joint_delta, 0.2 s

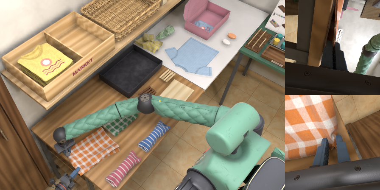R joints 78 -16 -99 48 85 -78 -106, 822 371 814, 1 0 -100, 16 99 0, 17. L joints 12 58 -27 91 146 -64 -9, 686 398 818, 17 -98 -10, 2 -10 99, 3. Torso joints 694. Base. Camera -25 700 2474, 39 -46 -80, -73 -68 4

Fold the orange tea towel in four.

R498500500497501500497499 L500500500500500500500501
